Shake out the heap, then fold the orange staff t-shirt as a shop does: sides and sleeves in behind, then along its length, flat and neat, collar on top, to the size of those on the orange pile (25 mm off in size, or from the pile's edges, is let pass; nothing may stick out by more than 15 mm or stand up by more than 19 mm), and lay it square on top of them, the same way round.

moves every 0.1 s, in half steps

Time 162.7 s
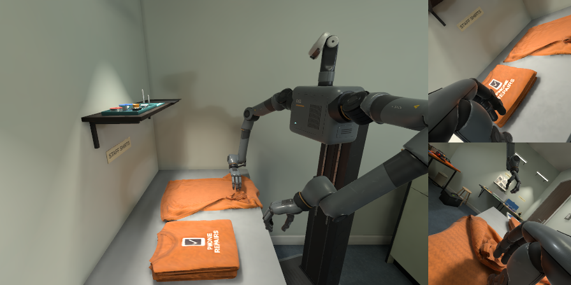C517 R543670548502592460503460408027t517525623i525568625m506568625r486568621e569555594 L563629405492600503593509465028t517476624i526431625m506431625r485431621e645524363

R499480514507500500500
R497474511507500500500
R499470510507500500500
R500470507507500500500
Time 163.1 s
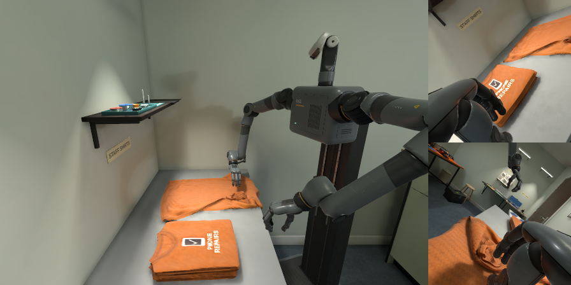C517 R543665551501594466503466406027t517525623i525568625m506568625r486568621e570547597 L563629405492600503593509465028t517476624i526431625m506431625r485431621e645524363

R498470504504500500500
R499476503503500501500
R499482503503500501500
hold
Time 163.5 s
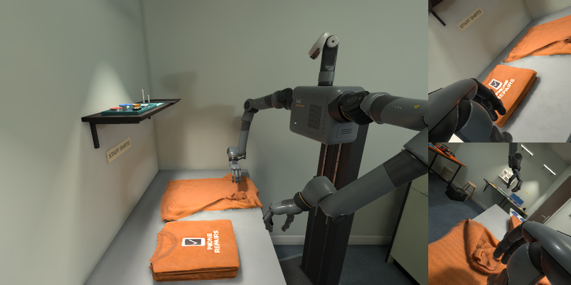C517 R542659552501595469503469405027t517525623i525568625m506568625r486568621e571541600 L563629405492600503593509465028t517476624i526431625m506431625r485431621e645524363

hold
hold
R500500488503494501500t500497500i500503500m500503500r500503500
R500498477508488502500t500491500i501509500m500509500r499509500
